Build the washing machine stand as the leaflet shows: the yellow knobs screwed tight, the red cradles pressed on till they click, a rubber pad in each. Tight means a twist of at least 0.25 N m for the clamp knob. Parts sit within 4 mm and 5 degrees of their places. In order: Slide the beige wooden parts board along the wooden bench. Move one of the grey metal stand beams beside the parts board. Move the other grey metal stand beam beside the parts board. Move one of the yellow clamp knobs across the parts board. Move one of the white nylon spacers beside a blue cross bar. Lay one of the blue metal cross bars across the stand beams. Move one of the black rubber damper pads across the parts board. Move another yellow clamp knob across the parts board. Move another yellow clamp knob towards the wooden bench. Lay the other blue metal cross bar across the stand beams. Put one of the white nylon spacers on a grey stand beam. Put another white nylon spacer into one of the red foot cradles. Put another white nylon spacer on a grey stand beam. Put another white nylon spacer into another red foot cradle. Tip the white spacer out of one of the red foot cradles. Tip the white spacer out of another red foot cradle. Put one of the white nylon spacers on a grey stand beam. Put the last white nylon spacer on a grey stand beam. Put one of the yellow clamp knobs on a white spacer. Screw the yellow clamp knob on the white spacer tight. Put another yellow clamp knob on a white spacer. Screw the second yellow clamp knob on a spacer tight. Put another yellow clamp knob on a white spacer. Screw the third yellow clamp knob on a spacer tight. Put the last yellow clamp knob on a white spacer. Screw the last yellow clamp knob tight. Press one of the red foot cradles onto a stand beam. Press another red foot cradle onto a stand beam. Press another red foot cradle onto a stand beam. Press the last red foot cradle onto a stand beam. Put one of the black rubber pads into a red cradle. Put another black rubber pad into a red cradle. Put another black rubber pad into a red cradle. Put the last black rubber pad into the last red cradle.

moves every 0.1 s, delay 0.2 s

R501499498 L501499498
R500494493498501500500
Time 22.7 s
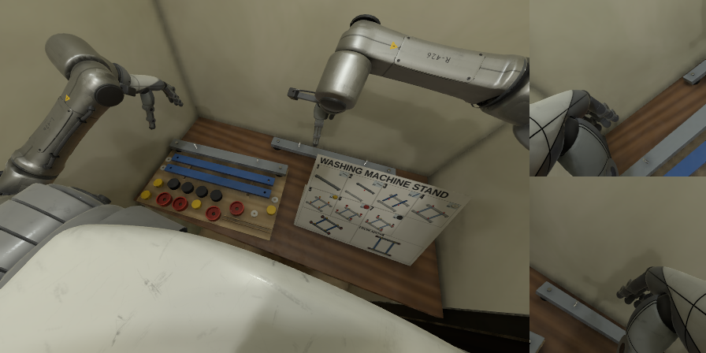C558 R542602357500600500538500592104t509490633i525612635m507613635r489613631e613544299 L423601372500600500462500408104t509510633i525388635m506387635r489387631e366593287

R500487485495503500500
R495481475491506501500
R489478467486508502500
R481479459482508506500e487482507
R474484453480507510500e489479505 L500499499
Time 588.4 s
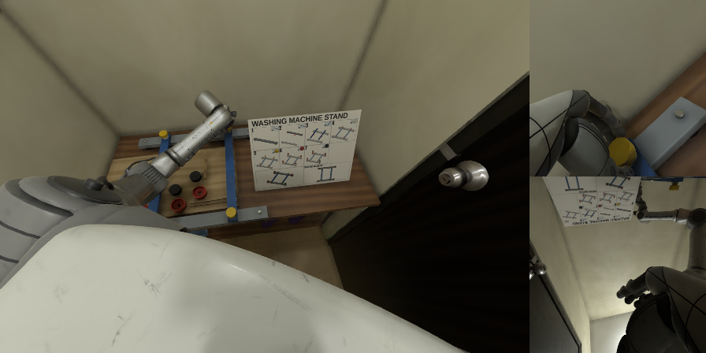C558 R571632212550418528441491580104t509490633i525612635m507613635r489613631e532604137 L456660420501600500498500400038t514476634i526422635m507422636r489457569e413619318

hold
Lt500498500i500502500m500503500
Lt501496500i500505500m500506500
L500499499500502500500
Lt501496500i500505500m500506500
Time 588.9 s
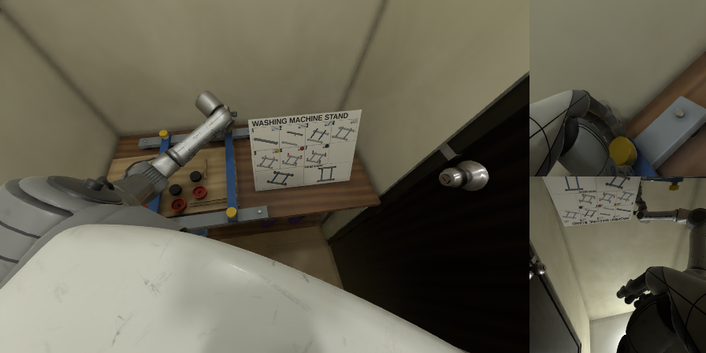C558 R571632212550418528441491580104t509490633i525612635m507613635r489613631e533604137 L456660420500600500498500400035t514475634i526424635m507423636r489457571e413619318

L500499499500509500500t500497500i500501500m500502499
L501500499500529500500t502481495i499509498m500509496r500500498
L501500498500548500500t504466488i498516495m499516493r500500497
L500499498500557500500t504462484i497519493m499518492r500500497e468459520
L500499499499559499500t504463485i497520493m500519492r500500497
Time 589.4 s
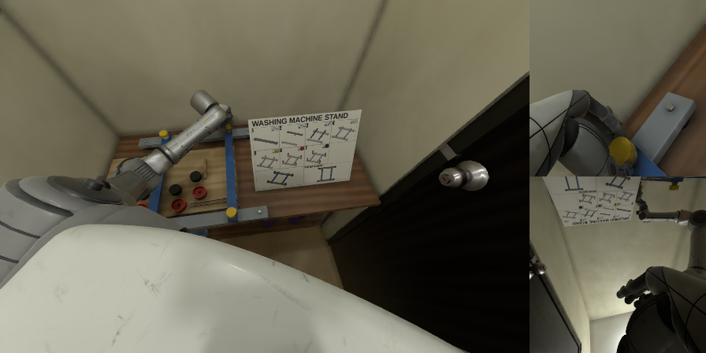C558 R571632213550418528441491580104t509490633i525612635m507613635r489613631e533604137 L456660420499600500470499405029t515472634i526427636m507428635r489457570e409616319

L500499499499558499500t503465487m500518493r500500497
L501498499499552499500t503466487r500500497
L501498499500532499500t503468488i498520494m500517494r500500497
L501498499500513499500t502470489i498518495m501515495r500499497
Lt502472490i499517495m501513495r500499497
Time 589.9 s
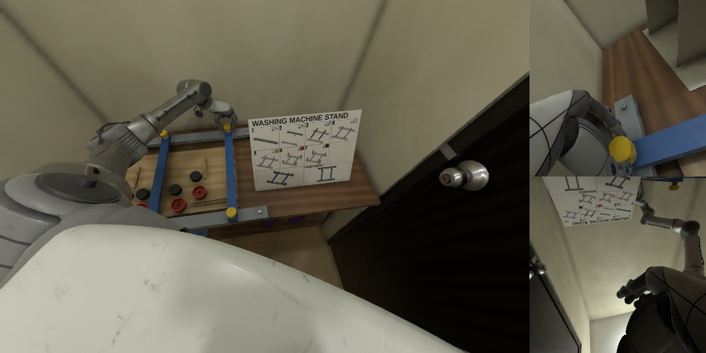C558 R571632212550418528441491580104t509490633i525612635m507613635r489613631e533604137 L456660420499600500405499468027t515471634i525426635m505429635r489457565e404597333

L501498498499502500500t501475491i499517495m501513495r500499497
Lt501477493i499516496m501512496r500499498
Lt500478493i498515496m501511496
Lt500478493r499498499
Lt500479493i498514496m502510496
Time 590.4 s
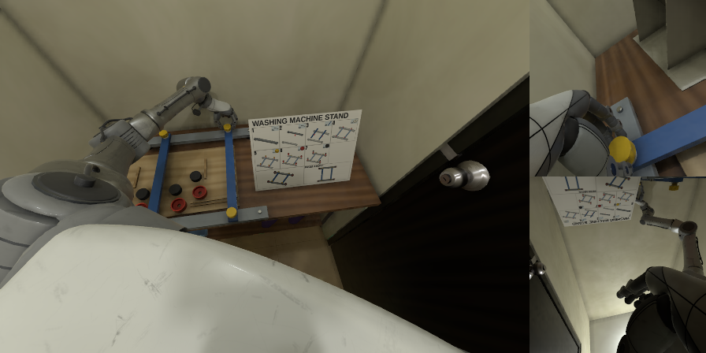C558 R571632212550418528441491580104t509490633i525612635m507613635r489613631e533604137 L456660420500600500404500472028t515471634i525426636m505429635r489455561e406595334

Lt500478493
L501498497t500476493i499516496m501512496
Lt501472491i499517495m501513495
Lt501471490i498518495m501514495
Lt500471490
Lt500474491i498516495m501513495
Lt500487497i499508498m501506498
Lt500499500i501500500m500501500
Lt500501500i500499500m500499500
hold
Lt500500499i500499500m501499500
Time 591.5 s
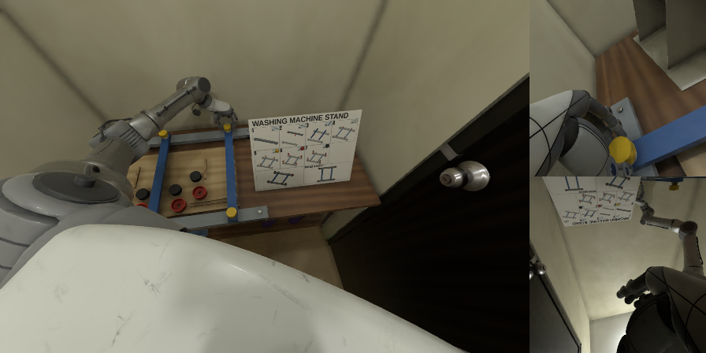C558 R571632212550418528441491580104t509490633i525612635m507613635r489613631e533604136 L456660420500600500404500472029t515472634i526425636m505428636r488453560e405596334

Lt500501500i500499500m501498500
Lt500503500i500497500m500496500
Li500498500m500497499
hold
Lm501499500r500502504
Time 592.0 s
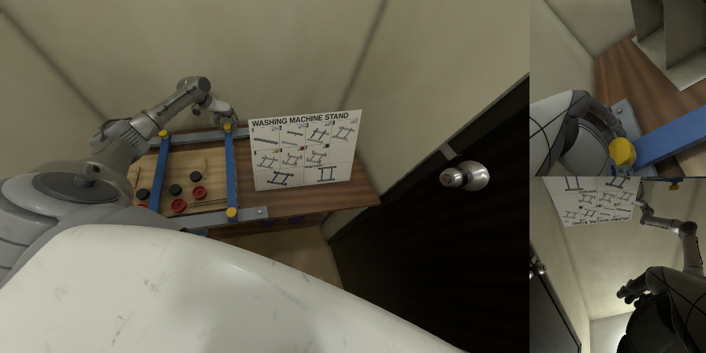C558 R571632212550418528441491580104t509490633i525612635m507613635r489613631e533604137 L457660420500600500404500473035t514475634i526423636m505424636r488453560e406595335

Lr500501505
Lr501501506
Lr501501506
Lr500501505
Li500501500r500501504
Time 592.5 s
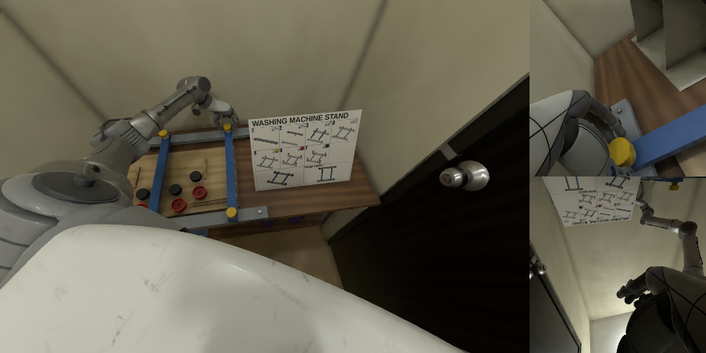C558 R571632212550418528441491580104t509490633i525612635m507613635r489613631e533604137 L457660420500600500404499474039t514477634i526422636m506422635r489455566e406595335

Lm501500500r500501502
hold
L500498500
hold
hold
hold
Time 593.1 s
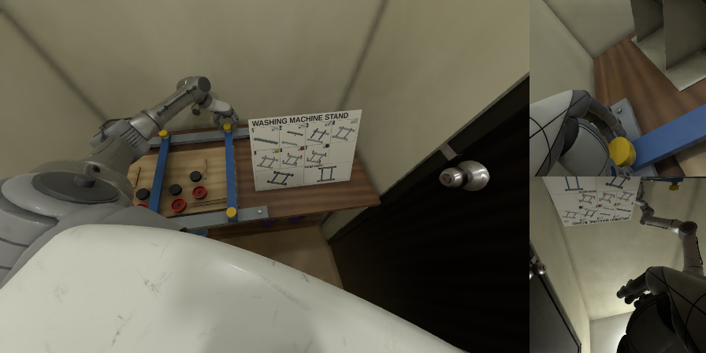C558 R571632212550418528441491580104t509490633i525612635m507613635r489613631e533604137 L456660420500600500404499474038t514477634i526423636m507422635r489457571e406595335

L501499499500499500500
L501499499500498500500
L501499498500498500500
L500499498501494500500
L499499499500476501500
L500499499500457501500e481520472
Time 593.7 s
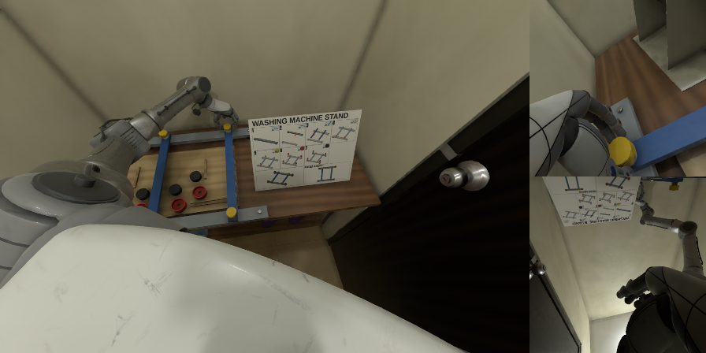C558 R571632212550418528441491580104t509490633i525612635m507613635r489613631e533604137 L456660420500600499404499472038t514477634i526423636m507422635r489457571e406596335

L501499498501447500500
L503498497502445499500
L503498499502444500500e523542475
L502499500502444501500
L502499500502459501500
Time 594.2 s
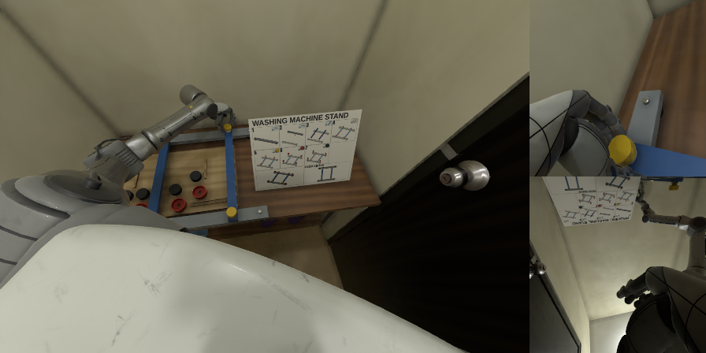C558 R571632212549418528441491580104t509490633i525612635m507613635r489613631e533604137 L456660420500600498445498416038t514477634i526423636m507422635r489457571e401606323

hold
L500499499501496501500
hold
Li500503500m500501500
Lt501496501i500506500m500505500
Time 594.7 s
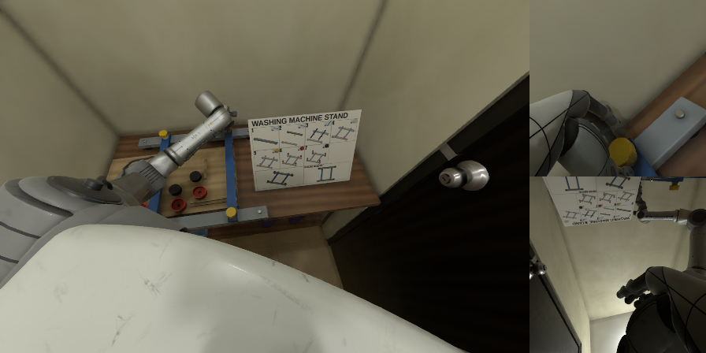C558 R571632212550418528441491580104t509490633i525612635m507613635r489613631e533604137 L456660420500600500498500400038t514477634i526423636m507422635r489457571e412618318

L501499499500502501500i500507500m500505500
Lt501496500m500505500
L500499499500504500500t500495499i499504499m500502499
L500499498500515500500t502479494i498511496m499509496r500500498
L500499498500529500500t504466488i497518494m499515494r500500497
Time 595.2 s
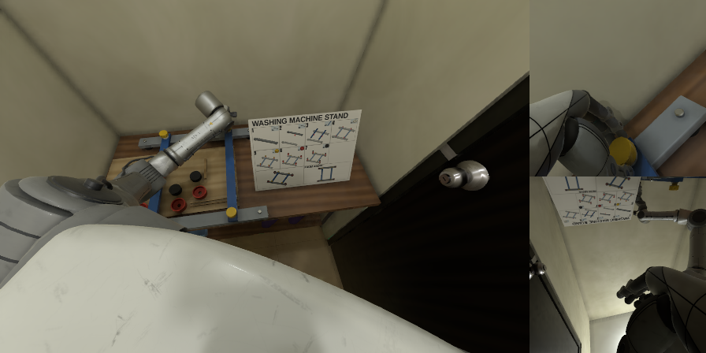C558 R571632212550418528441491580104t509490633i525612635m507613635r489613631e533604137 L456660420499600500496500400032t514475635i526427636m507427636r489457571e412618319

L500499499500538500500t504465487i498520494m499515494r500500497
L501498499499540499500t503465487i498522493m500515494r500500497
L502498498500528499500t503467488m500513495r500500497
L503498498500513499500t502470489i498521493m500511495r500500497
Lt502473491i498518495m500509497r500499497
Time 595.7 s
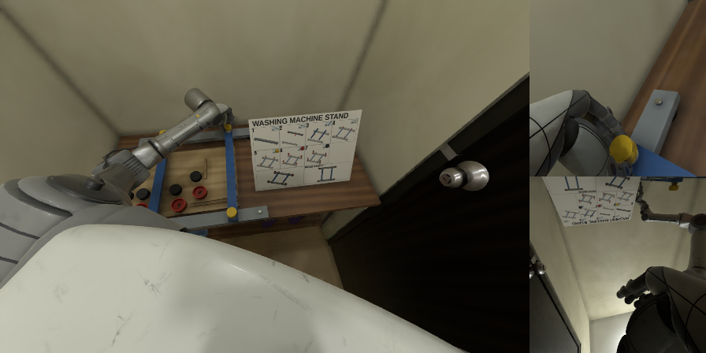C558 R571632212549418528441491580104t509490633i525612635m507613635r489613631e533604137 L456660420499600500451499413026t515471633i525426636m506430634r489457568e402608322

Lt501476492i499517495m501507497r500499497
Lt500481494i500514496m501505498
Lt500492498i500506499m500502499r500501500
Lt500501500i499500500m499500500r500501502
Li500499500
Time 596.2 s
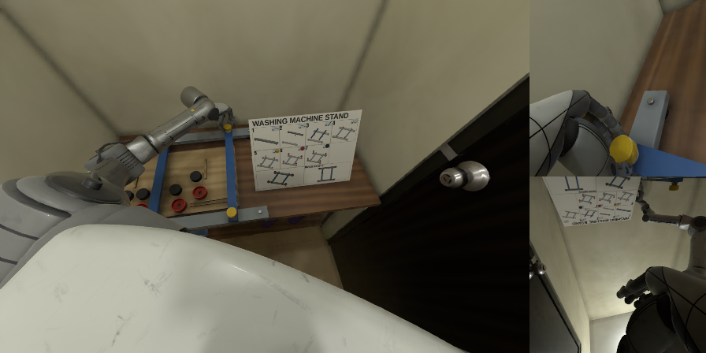C558 R571632212549418528441491580104t509490633i525612635m507613635r489613631e533604137 L456660420499600500443500418027t515471634i525426636m506431634r489456563e401605323

Lm501499500
Lt500500499i500499500
Lt500501500i500498500m501498500
Lt499504500i500496500m501495500r500500501
Li501498499m501493500r500500504
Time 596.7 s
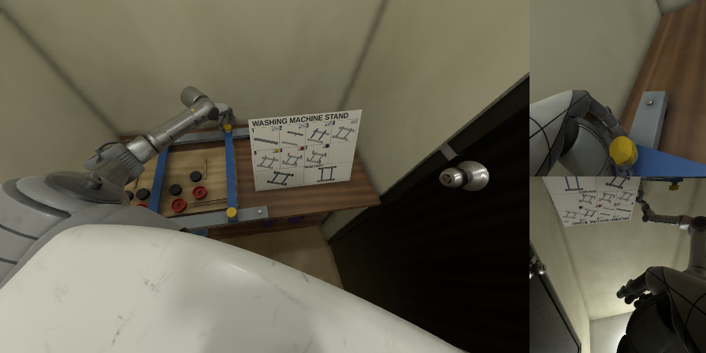C558 R571632212550418528441491580104t509490633i525612635m507613635r489613631e533604137 L456660420500600500441500419031t515474634i525424636m505429635r489457565e400605323

Lt500502500i501500499m502493500r500500505
Lm501497500r500500504
Lt500499500m501500500r500500503
hold
hold
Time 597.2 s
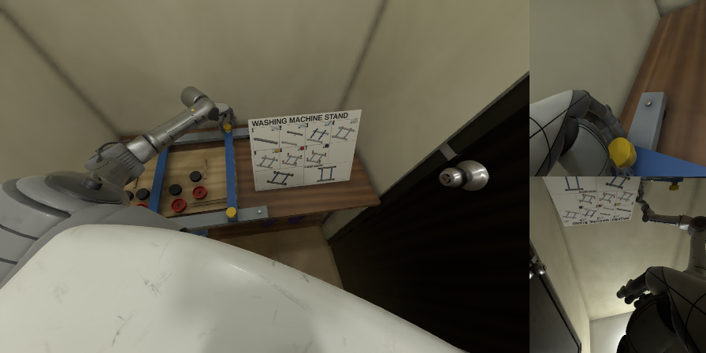C558 R571632212550418528441491580104t509490633i525612635m507613635r489613631e533604137 L457660420500600500441500419040t514477634i525422635m507421635r489457569e400605323

hold
L500492499
L500484499
L501474499
L501470498
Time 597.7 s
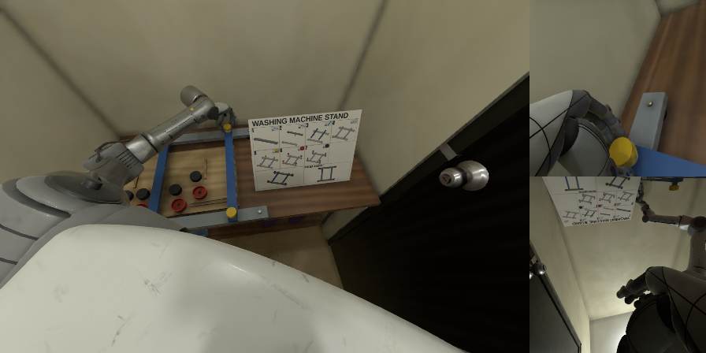C558 R571632212550418528441491580104t509490633i525612635m507613635r489613631e533604137 L456658420500600500441500419038t514476634i525422635m507422635r489457571e400605323

L501472498
L501478499
L501487499
L501494499
hold
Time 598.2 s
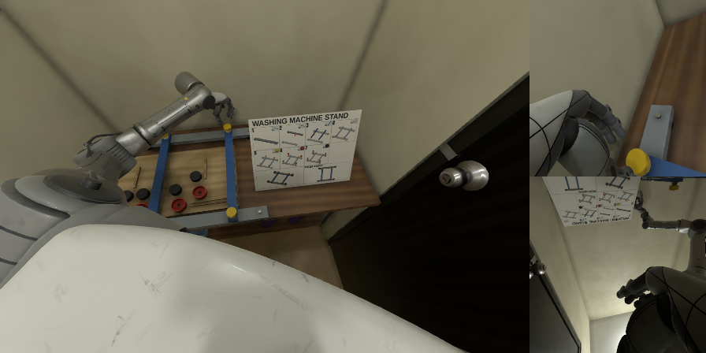C558 R571632213550418528441491580104t509490633i525612635m507613635r489613631e533604137 L456646420500600500441500419038t514476634i525422635m507422635r489457571e397600325

hold
B501498504
B503493516
L501499499 B507486532
B511479548
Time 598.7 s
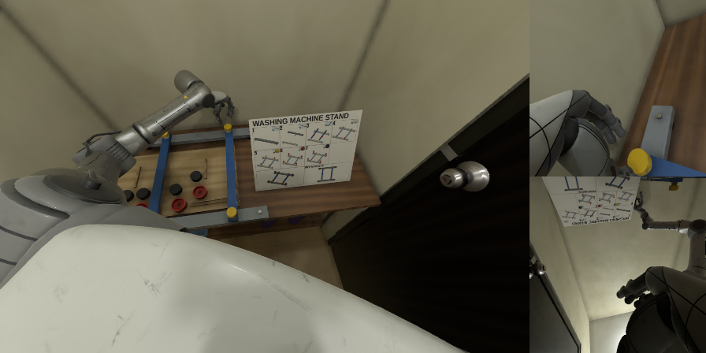C558 R571632212549418528441491580104t509490633i525612635m507613635r489613631e533604137 L457646420500600500441500419038t514476634i525422635m507422635r489457571e397600326

B514474561
B515470569
B516469572
B515470569
B514474562
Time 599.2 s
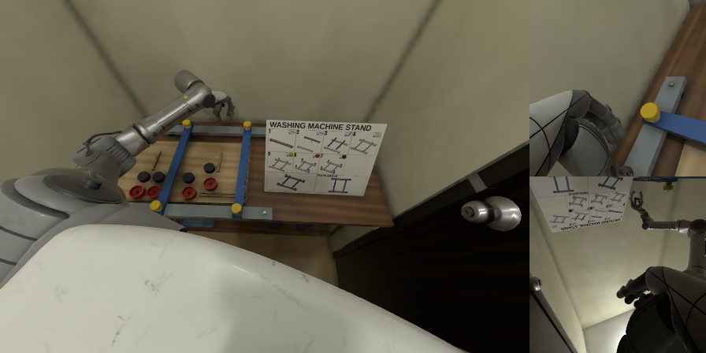C558 R571632212550418528441491580104t509490633i525612635m507613635r489613631e529604136 L457646420500600500441500419038t514476634i525422635m507422635r489457571e398600328

B511479550
B508485535
B504492518
hold
hold
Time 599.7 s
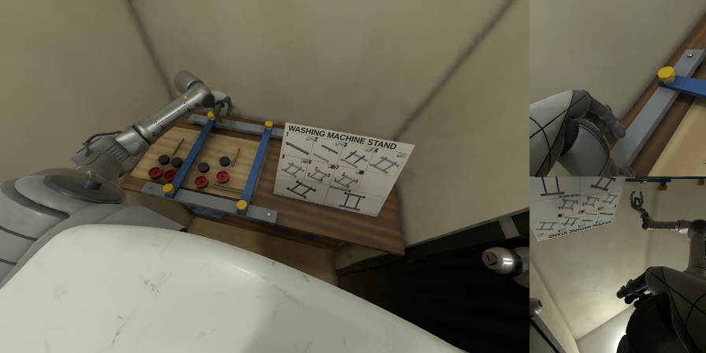C558 R571632212550418528441491580104t509490633i525612635m507613635r489613631e531604137 L456646420500600500441500419038t514476634i525422635m507422635r489457571e396600326

hold
hold
hold
hold
hold
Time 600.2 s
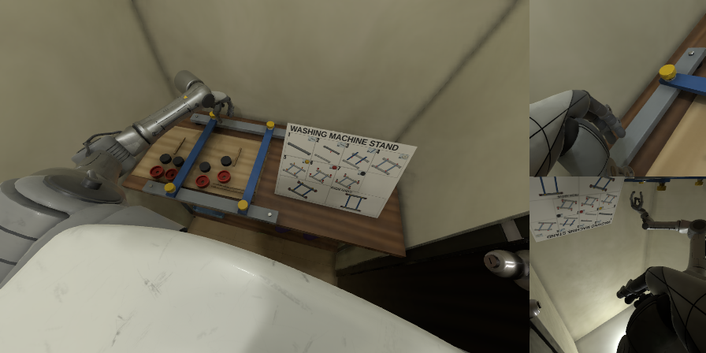C558 R571632212550418528441491580104t509490633i525612635m507613635r489613631e533604137 L457646420500600500441500419038t514476634i525422635m507422635r489457571e397600325

hold
L492500492500496500500t500502500i500498500m500498500
L482502485500491500500t499505500i500495500m500495500
L470505476500486500500t499509500i500492500m500492500
L461507470500482500500t498510500i500490500m500490500
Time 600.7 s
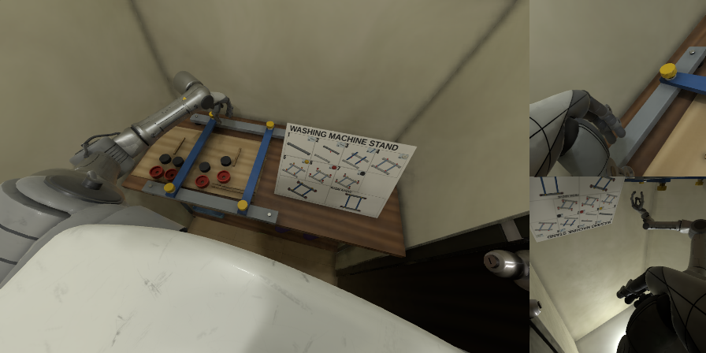C558 R571632212550418528441491580104t509490633i525612635m507613635r489613631e533604137 L454646418500600500444500417040t514477634i526421635m507421635r489457571e396600324

L455509465500479500500t498510500i500490500m500490500
L453509463500477500500
L452510463500476500500i500497500
L452510463500476501500
L452510463500476501500
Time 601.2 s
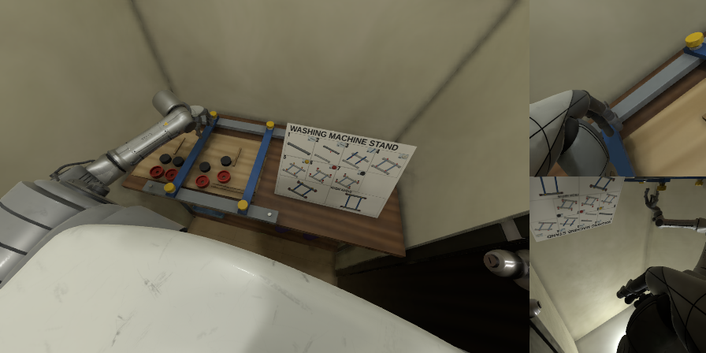C558 R571632213549418528441491580104t509490633i525612635m507613635r489613631e533604137 L433651403500600500476500403067t512490634i526408635m507407635r489457571e383605305

L452510463499477501500
L451511463499477501500
L451511463499476501500
L451511463500476500500
L452510463500477501500
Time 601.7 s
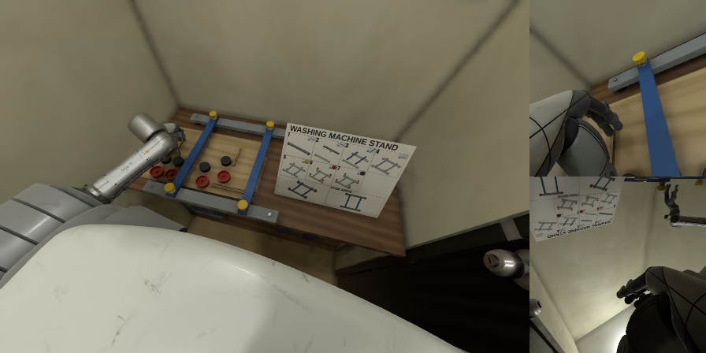C558 R571632213549418528441491580104t509490633i525612635m507613635r489613631e533604137 L408656384500600500518500402068t512491634i526407635m507407635r489457571e376610281

L456510466499478501500
L461508470499481501500
L470507478499485501500
L480505485500490501500
L491503492500495501500
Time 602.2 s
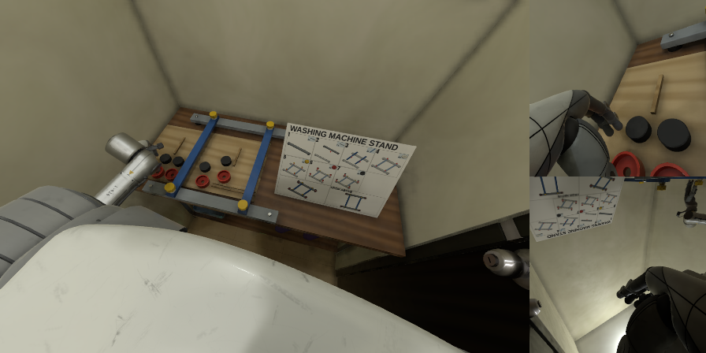C558 R571632213549418528441491580104t509490633i525612635m507613635r489613631e533604137 L385660368501600500552500415068t512491634i526407635m507407635r489457571e376614261

hold
hold
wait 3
L501500501
hold
hold
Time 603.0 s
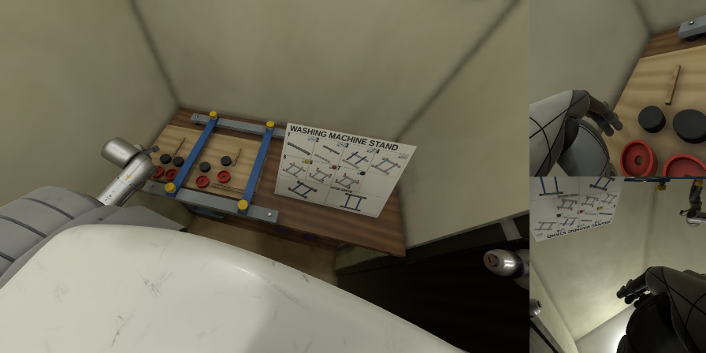C558 R571632213549418528441491580104t509490633i525612635m507613635r489613631e533604137 L381662365500600500558501419068t512491634i526407635m507407635r489457571e377615257

hold
L502509501
L503518502499499500500
L503522502
L502520501e505505500
L501515500
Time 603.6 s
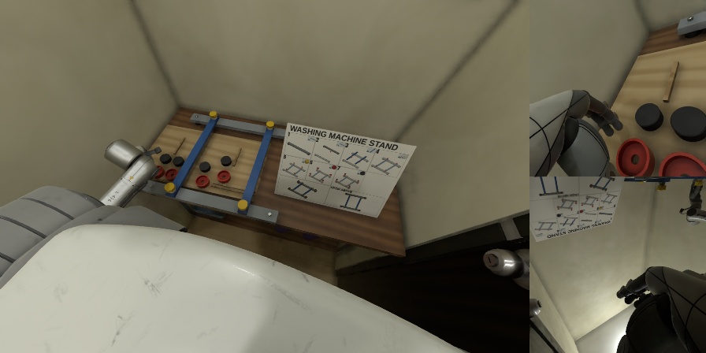C558 R571632213549418528441491580104t509490633i525612635m507613635r489613631e533604138 L381666365500600500558500419068t512491634i526407635m507407635r489457571e379616258

L500510500
L501505500
hold
hold
hold
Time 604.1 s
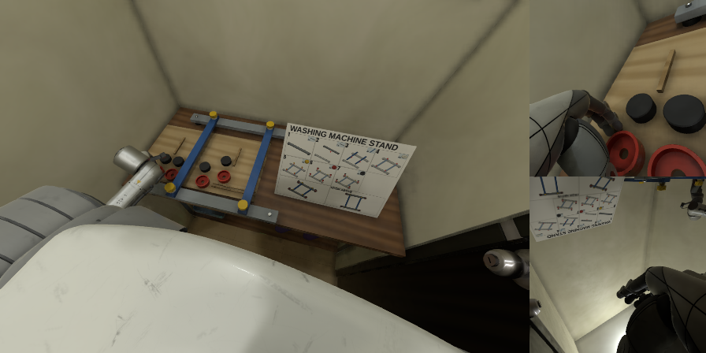C558 R571632213549418528441491580104t509490633i525612635m507613635r489613631e533604137 L381673366500600499559500419068t512491634i526407635m507407635r489457571e381618258

Lt501496500i500504500m500503500
Lt501492500i500507500m500507500
Lt502489500i500510500m500510500
Lt502490500i500510500m500511500
Lt500496500i500502500m500501500
Lt501479497i499508499m499507498r500500498
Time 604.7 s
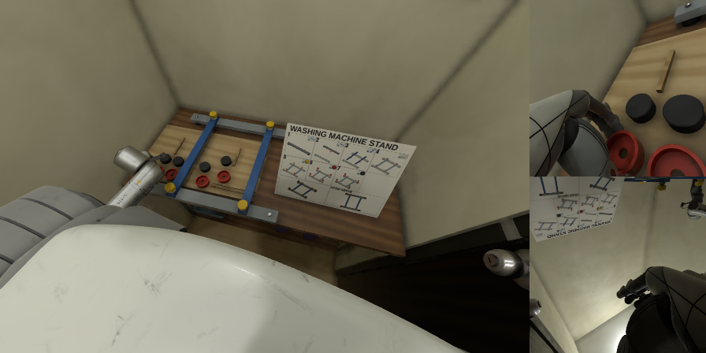C558 R571632213549418528441491580104t509490633i525612635m507613635r489613631e533604137 L381673366500600500559500419053t513484634i526415635m507414635r489457571e381618258

Lt503463490i498515497m499514495r500500497
Lt504457486i498521495m499519494r500500497
L501496500t504459487r500500497
L501490500t504457486i498525495m500523494r500500497
L500483496t504458486r500500497
L500476488500499500500t504459486i497523495m500522494r500499497
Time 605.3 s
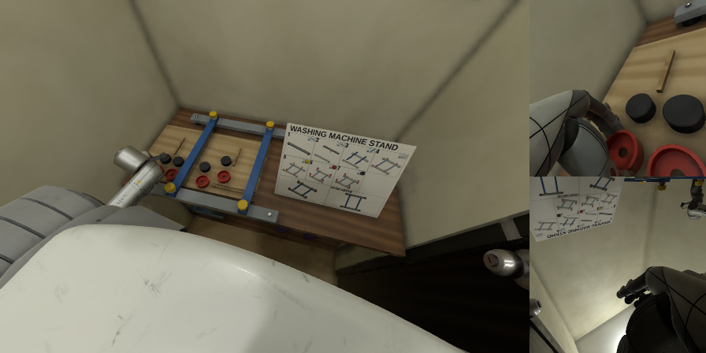C558 R571632213549418528441491580104t509490633i525612635m507613635r489613631e533604137 L381673366500600500559500419050t513481634i526415635m506414635r489457568e381618258

L498472475500497500500t503462489i497520496m499519495r500499497
L497473461500494500500t503466490i498518496m499518495r500499497
L496477453500493500500t502468492i498517497m499516496r500499497e495488459
L497479454500493500500t502470492i498516497m500515496
L497483463499495500500t502471493i498515497r500499499
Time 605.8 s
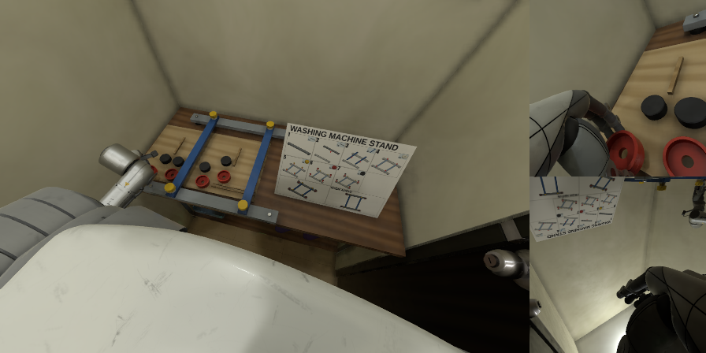C558 R571632213549418528441491580104t509490633i525612635m507613635r489613631e533604137 L380661356500600500562500422050t513482634i526416635m507415635r489456563e378615249

L498488474499496500500t502472493m500514496r500498499
L499494485t502470492m499515496
L500497494t502468492i498517497m499516496
Lt503465491i498518497m499517496
Lt503463489i498519496m500518495
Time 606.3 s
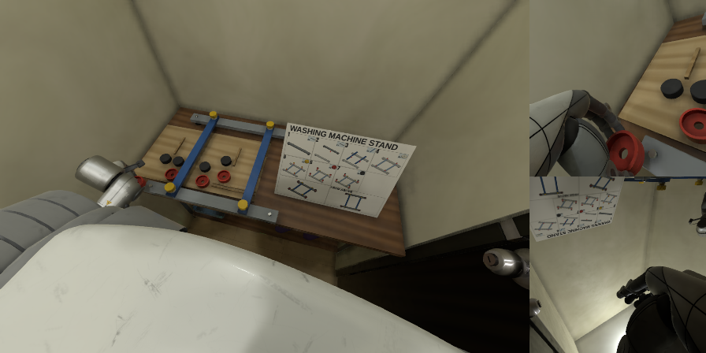C558 R571632213549418528441491580104t509490633i525612635m507613635r489613631e533604138 L379654339500600501568500427050t513482634i526416635m507415635r489453560e378610234

Lt503463489
L506503504t503463489
L512509510t503463490
L515514514t503464490
L515515513t503464490
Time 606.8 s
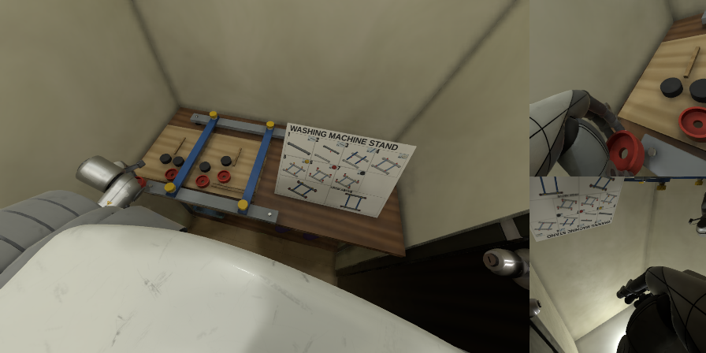C558 R571632213549418528441491580104t509490633i525612635m507613635r489613631e533604138 L380655340500600500568500427050t513482634i526416635m507415635r489453560e378611235

L511514509t502465491i498518497
L506513504t502466491i498517497m499517496
L503511501t502467491m499516496e502502501
L501509500t502467492
L500508500t502468492
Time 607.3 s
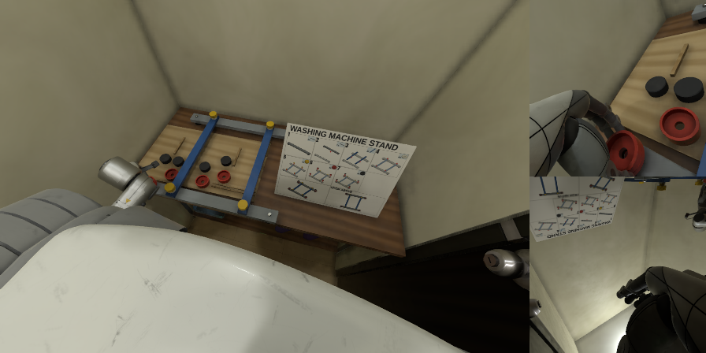C558 R571632213549418528441491580104t509490633i525612635m507613635r489613631e533604137 L385662344500600500568500427050t513482634i527416635m507415635r489453560e382617240

L501509500t502468492
L502507500t502468492
Lt502467492
L502504500t502466491i497518497m499517496
L501501500499500500500t503464490i497519496m499518495
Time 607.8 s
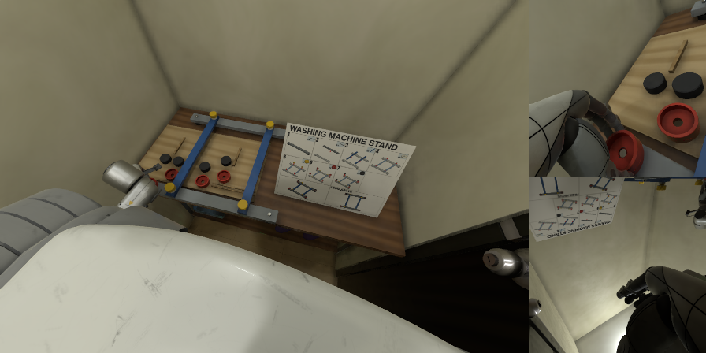C558 R571632213550418528441491580104t509490633i525612635m507613635r489613631e533604138 L384665345500600500568501427050t513482634i526416635m507415635r489453560e382617240

L501498500t503464490
L501497500t503463490i498520496m500519495
L501496500t503463489
Lt503463489
Lt502464490i498519496m500518495
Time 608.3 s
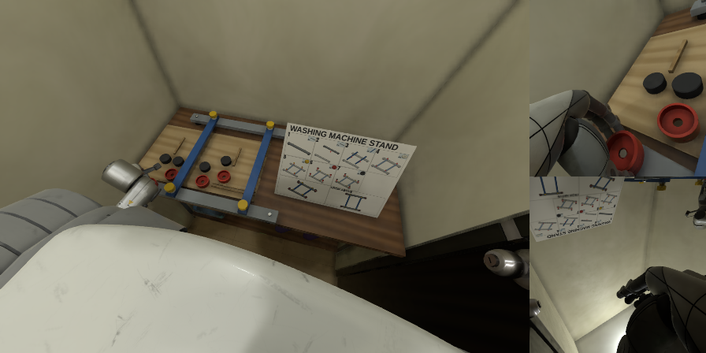C558 R571632213549418528441491580104t509490633i525612635m507613635r489613631e533604137 L384665344500600500568500427050t513482634i526416635m507415635r489453560e382617239

Lt502465490
Lt502466491i498518497m499517495
L502497500t501482497i499509499m500509498
Lt500499500i499500500m500501500
Lt500501500i500499500m500499500
hold
L501494500t500500499i500499500m500500499
L501491500t500501500m500499500
L501483500t499505500i500496500m500496500
